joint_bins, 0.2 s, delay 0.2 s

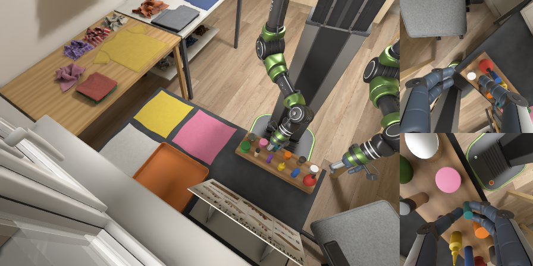R joints -41 -7 92 -35 -77 -102, 376 -36 63, -7 2 -100, -84 53 7, 11, tips 0 -14 145, 12 14 147, -12 13 146. L joints 8 -10 115 35 -86 120, 433 209 187, 0 0 -100, 57 -82 0, 45, tips 0 31 145, 12 -31 146, -12 -31 146. Torso joints 730. Base. Camera 933 -79 1000, -43 -29 -85, -46 88 -7

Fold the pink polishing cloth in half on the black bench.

128 128 128 128 128 128 57 128 128 128 128 127 128 128 127 128 128 128 128 128 128 128 92 128 128 128 128 128 128 128 128 128 128 128 128 128
